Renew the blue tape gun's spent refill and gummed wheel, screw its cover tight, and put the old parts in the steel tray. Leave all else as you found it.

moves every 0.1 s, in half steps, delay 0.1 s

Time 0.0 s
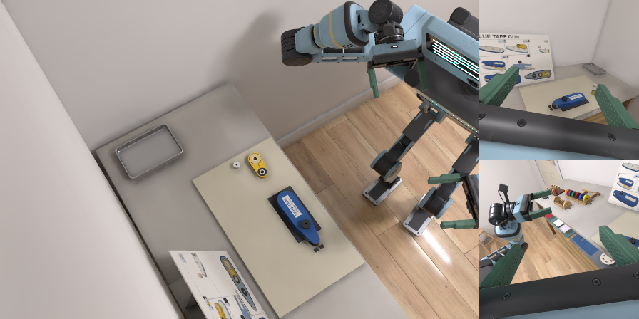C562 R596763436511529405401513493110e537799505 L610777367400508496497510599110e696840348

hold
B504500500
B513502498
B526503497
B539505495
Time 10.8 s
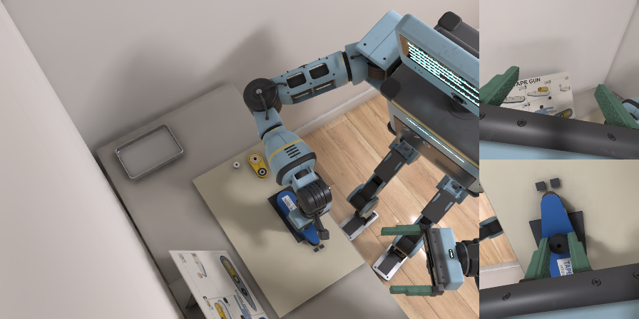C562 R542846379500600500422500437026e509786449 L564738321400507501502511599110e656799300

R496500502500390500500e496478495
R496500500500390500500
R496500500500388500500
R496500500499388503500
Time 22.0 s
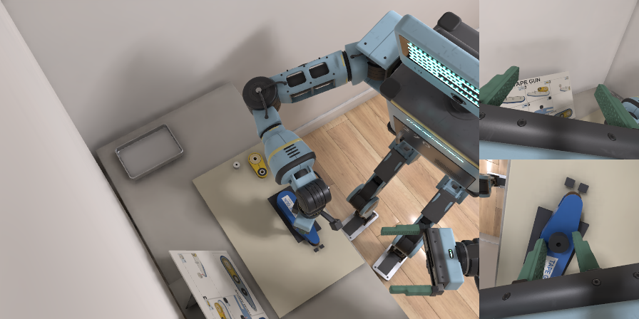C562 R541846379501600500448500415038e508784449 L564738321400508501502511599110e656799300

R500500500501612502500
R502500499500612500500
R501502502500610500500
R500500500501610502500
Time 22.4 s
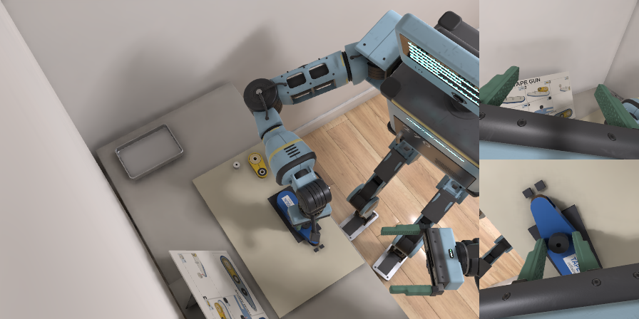C562 R541846379501600500400501491038e510788450 L564738321400508501502511599110e656799301

R500500500501612502500
R502500499500612500500
R501502502500610500500e503514503
R500500500501610502500
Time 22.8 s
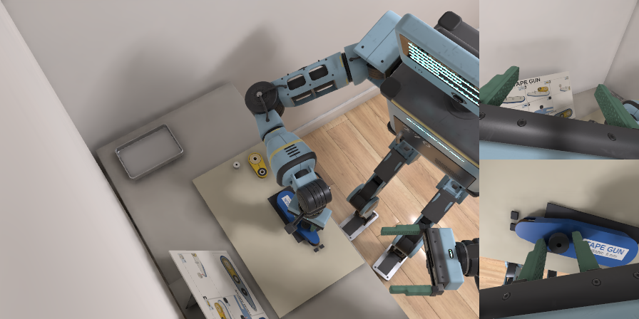C562 R541846379500600500426500567038e511792450 L564738321400508501502511599110e656799300

R500500500501610502500
R502500499500610500500
R500500500500612500500
R500500500502612499500
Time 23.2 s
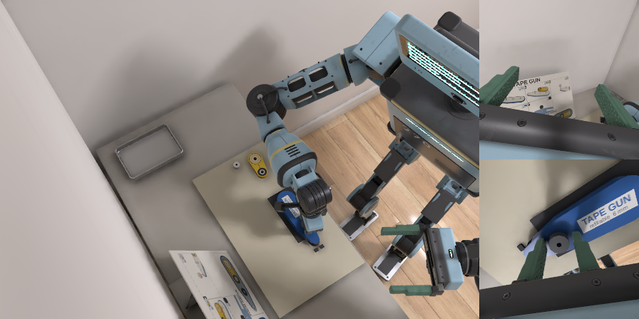C562 R541846379500600500498500600038e513797450 L564738321400508501502511599110e656799300

R500502500503610501500
R500502500501596502500
R500500500500556500500
R500500500500520500500
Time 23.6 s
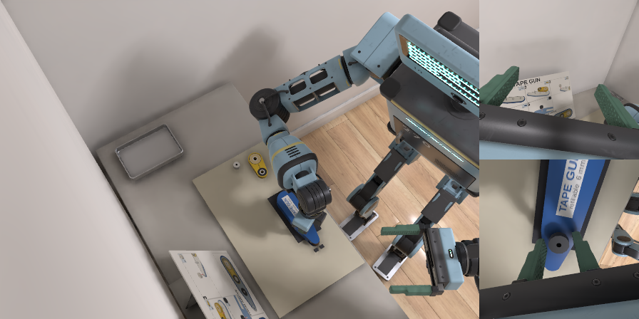C562 R541846379500600500562500579038e515801451 L564738321400508501502511599110e656799300

hold
hold
R501500502500498500462
hold
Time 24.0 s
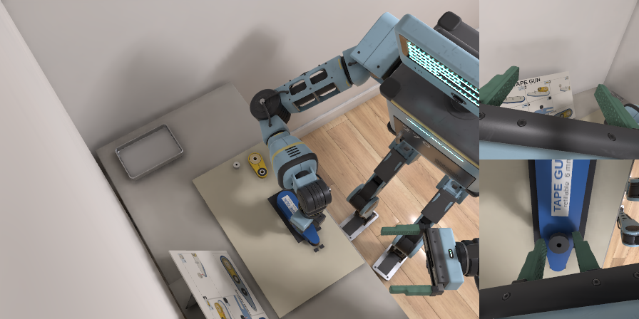C562 R541846379500600500569500573038e515802451 L564738321400508501502511599110e656799300

R500500500
hold
R500500500500486500500
R500500500500446500500e491482500
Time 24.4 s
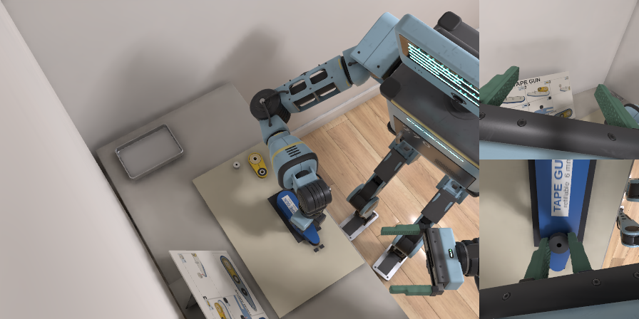C562 R541846379500600500568500573026e515801451 L564738321400508501502511599110e656799300

R500500500500408500500
R499500498499392498500
R499500498499390498500
R500500500499390498500
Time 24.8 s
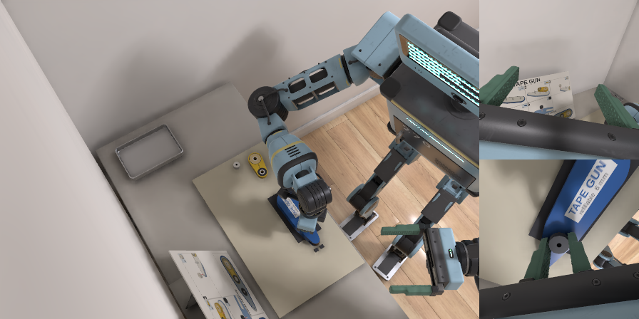C562 R541846379500600500518500598026e513797450 L564738321400508501502511599110e656799300

R500500500499390498500
R500500500499390498500e490474498
R500500500497388499500
R497500499497388499500
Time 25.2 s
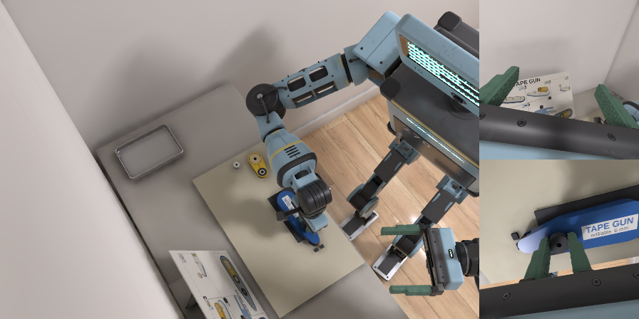C562 R541846379500600501440499580026e511793450 L564738321400508501502511599110e656799300

R500500500499390498500
R500500500499390498500
R500500500500388500500
R500500500500388500500e494478496
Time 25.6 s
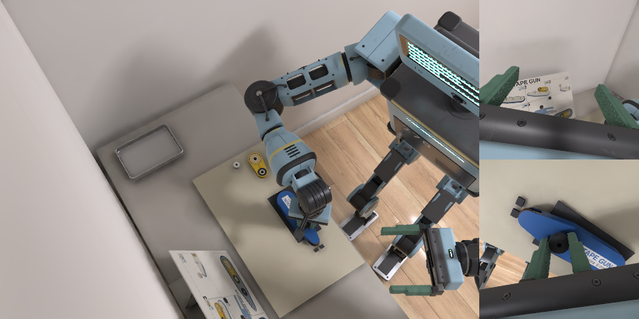C562 R541846379500600500401500511026e510789449 L564738321400508501502511599110e656799300

R500500500499390498500
R500500500499390498500
R500500500500388500500
R499500498500388500500
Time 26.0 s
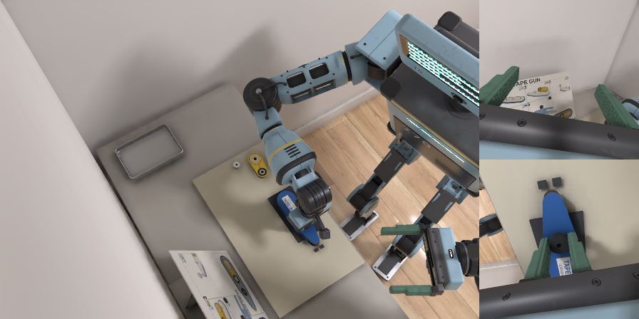C562 R541846379500600500425500434026e509785449 L564738321400508501502511599110e656799300

R497500499500390500500
R498500501500390500500e496478495
R498500501500388500500
R497500499500388500500
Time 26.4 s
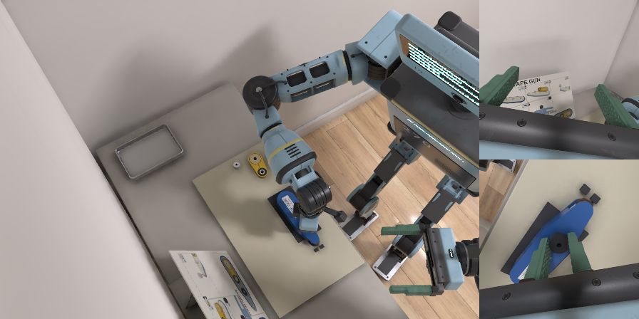C562 R542846379500600500497500400026e508781448 L564738321400507501502511599110e656799300

R497500499500390500500
R497500499500390500500
R497500499500388500500
R497500499500388500500e499482494
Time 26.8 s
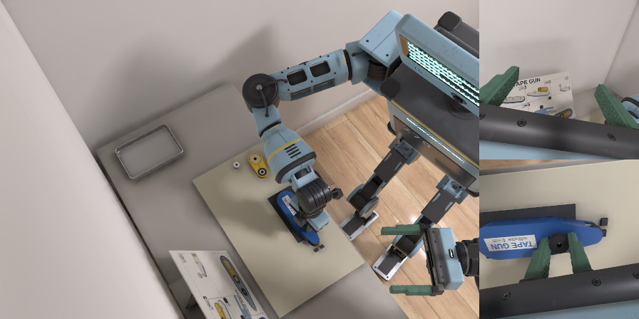C562 R542846379501600500571500430026e508778448 L564738321400507501502511599110e656799300

R497500499501390502500
R497500499499390503500
R497500499498402501500
R497500499500442500500
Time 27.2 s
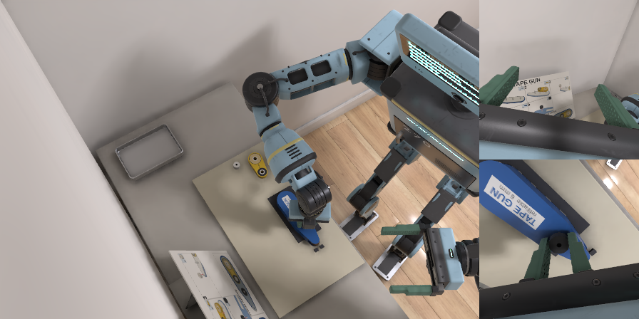C562 R542846379501600500600499504026e507775447 L564738321400507501502511599110e656799301

hold
hold
R497500499499500503515
R497500499499500503512
